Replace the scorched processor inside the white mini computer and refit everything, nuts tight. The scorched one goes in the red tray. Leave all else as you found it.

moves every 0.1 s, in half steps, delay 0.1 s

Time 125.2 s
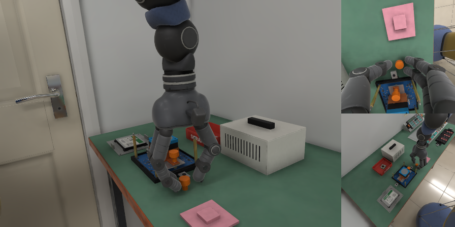C515 R502561361500600500404500472030t500473676i515526678m485526678e529425267

hold
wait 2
Rt500504500i500496500m500496500
hold
Rt500504500i500496500m500496500
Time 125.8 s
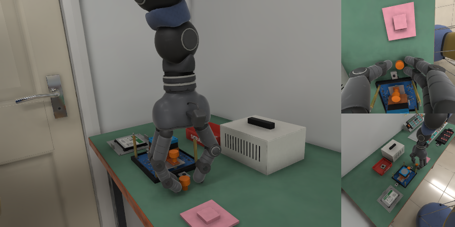C515 R502561361500600500404500472029t500474676i515525678m485525678e529425267

Rt500504500i500496500m500496500
Rt500504500i500496500m500496500
R496498501t500504500i500496500m500496500
Rt500504500i500495500m500496500
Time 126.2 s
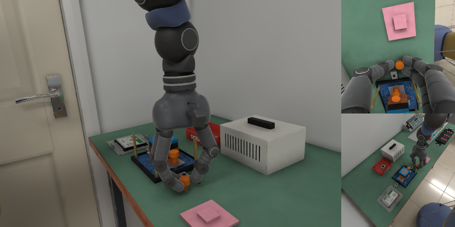C515 R502561361500600500404500472018t500479676i515520678m485520678e529425267

Rt500504500i500496500m500496500
Rt500499500i500495500m500496500
Rt500501500i500499500m500499500
R498498501t500506498i500496499m500497499
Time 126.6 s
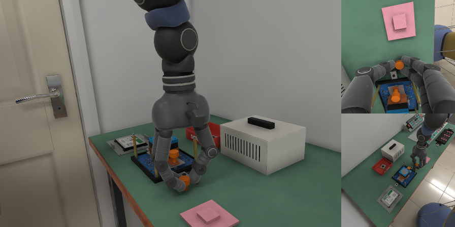C515 R502561361500600500404500472012t500482677i515517678m485516678e529425267

Rt500512495i500494497m500494497
Rt500514494i500490496m500491496
hold
Ri500489496m500491497
